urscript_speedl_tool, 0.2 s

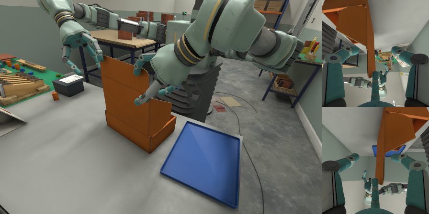R -222 185 520, 55 75 -38, 78 -28 57, 84, tips 0 -50 146, 43 25 146, -44 25 146. L -24 186 375, -52 75 42, -31 29 -90, 85, tips 0 51 147, 43 -25 146, -44 -25 146. Base. Camera 476, 4 55 84, 100 -8 0

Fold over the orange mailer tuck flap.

speedl(in_tool([-0.016, 0.007, 0.017, -0.03, 0.01, -0.03]), a=5) # right
rq_move(103) # right
set_thumb([0.000, 0.000, 0.000]) # right
set_index([0.000, 0.000, 0.000]) # right
set_middle([0.000, 0.000, 0.000]) # right
speedl(in_tool([-0.020, -0.009, 0.015, -0.02, 0.02, 0.07]), a=5) # left
rq_move(102) # left
set_thumb([0.000, 0.000, 0.000]) # left
set_index([0.000, 0.000, 0.000]) # left
set_middle([0.000, 0.000, 0.000]) # left
set_base([0.000, 0.000, 0.00])
